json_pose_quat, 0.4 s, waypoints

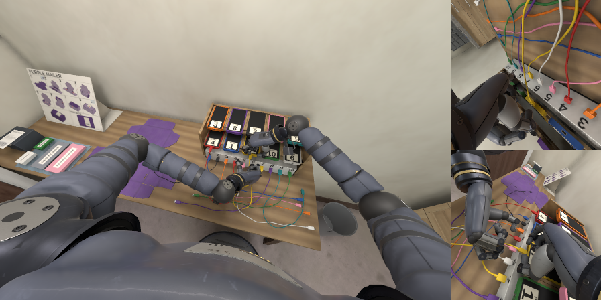R 499 -17 135, -8 5 -100, 2 100 5, 13, tips 17 27 106, 18 67 108, 6 43 74, -10 40 66, -22 39 60. L 463 -1 114, 96 13 -26, -1 91 42, 29, tips 16 -17 107, 16 -78 107, 7 -43 74, -10 -40 66, -21 -39 59. Base. Head 14 55. Camera 120 17 691, 56 14 -82, 24 -97 0
{"right": {"position": [0.499, -0.017, 0.135], "rotation": [0.038, -0.008, -0.999, -0.025], "gripper": 0.013, "thumb": [0.017, 0.027, 0.106], "index": [0.018, 0.067, 0.108], "middle": [0.006, 0.043, 0.074], "ring": [-0.010, 0.040, 0.066], "little": [-0.022, 0.039, 0.060]}, "left": {"position": [0.463, -0.001, 0.114], "rotation": [0.580, 0.126, 0.785, 0.176], "gripper": 0.029, "thumb": [0.016, -0.017, 0.107], "index": [0.016, -0.078, 0.107], "middle": [0.007, -0.043, 0.074], "ring": [-0.010, -0.040, 0.066], "little": [-0.021, -0.039, 0.059]}, "base": [0.000, 0.000, 0.000], "head": [0.241, 0.960]}

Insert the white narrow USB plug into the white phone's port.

{"right": {"position": [0.497, -0.022, 0.143], "rotation": [0.039, -0.008, -0.999, -0.025], "thumb": [0.018, 0.027, 0.106], "little": [-0.021, 0.039, 0.060]}, "left": {"thumb": [0.016, -0.016, 0.107], "index": [0.016, -0.078, 0.108], "little": [-0.022, -0.039, 0.059]}, "head": [0.243, 0.959]}
